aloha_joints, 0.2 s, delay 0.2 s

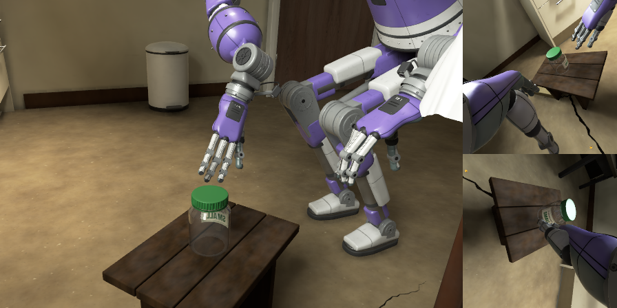R joints 102 5 -113 84 -157 60 -148, 492 68 352, 29 -44 -85, 41 86 -31, 22, tips 57 103 75, 27 145 96, 4 137 116, -17 145 97. L joints -14 34 24 127 36 -37 6, 310 363 423, 0 0 -100, -100 0 0, 96, tips 15 12 123, 21 -106 124, 4 -106 125, -13 -107 122. Torso joints 115. Camera 775 856 715, -35 -85 -40, -93 37 3
[-0.249, 0.591, 0.424, 2.210, 0.633, -0.648, 0.096, 1.00, 0.015, 0.012, 0.123, 0.021, -0.106, 0.124, 0.004, -0.106, 0.125, -0.013, -0.107, 0.122, 1.782, 0.089, -1.969, 1.463, -2.736, 1.054, -2.587, 0.23, 0.057, 0.103, 0.075, 0.027, 0.145, 0.096, 0.004, 0.137, 0.116, -0.017, 0.145, 0.097, 0.115]

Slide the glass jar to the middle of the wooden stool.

[-0.249, 0.590, 0.424, 2.211, 0.633, -0.649, 0.097, 1.00, 0.015, 0.012, 0.123, 0.021, -0.106, 0.124, 0.004, -0.106, 0.125, -0.013, -0.107, 0.122, 1.917, 0.186, -1.936, 1.760, -2.648, 1.224, -2.562, 0.24, 0.057, 0.104, 0.074, 0.026, 0.144, 0.097, 0.004, 0.137, 0.116, -0.017, 0.144, 0.097, 0.115]
